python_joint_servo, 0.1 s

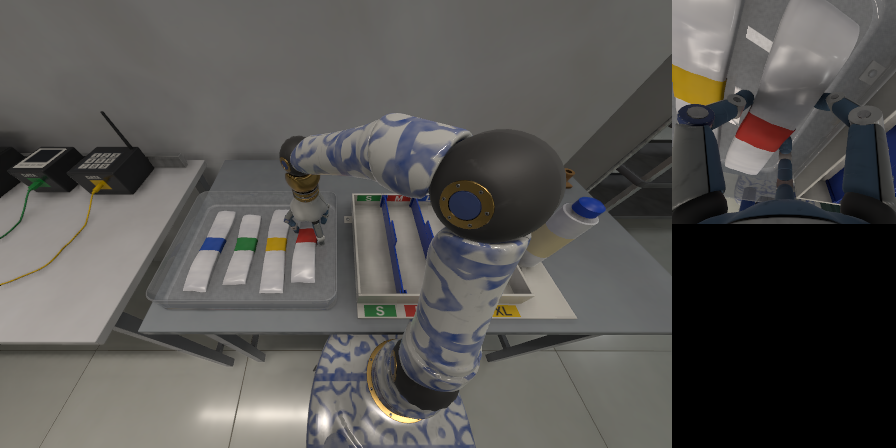R joints 6 13 46 109 -14 61 141, 395 215 61, 4 -3 -100, -9 -100 2, 71, tips 0 -46 147, 36 23 147, -34 22 146. Torso joints 463. Base. Head 0 52. Camera 15 151 569, 62 0 -78, 0 -100 0
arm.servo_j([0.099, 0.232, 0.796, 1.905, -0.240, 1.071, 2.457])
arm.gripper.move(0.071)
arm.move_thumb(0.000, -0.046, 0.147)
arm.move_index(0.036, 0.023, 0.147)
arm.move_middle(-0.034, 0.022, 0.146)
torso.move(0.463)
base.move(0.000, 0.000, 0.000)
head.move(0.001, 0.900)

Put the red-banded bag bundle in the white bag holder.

arm.servo_j([0.106, 0.206, 0.798, 1.860, -0.212, 1.134, 2.429])
arm.gripper.move(0.055)
arm.move_thumb(0.000, -0.038, 0.146)
arm.move_index(0.032, 0.018, 0.145)
arm.move_middle(-0.031, 0.018, 0.146)
head.move(-0.002, 0.898)
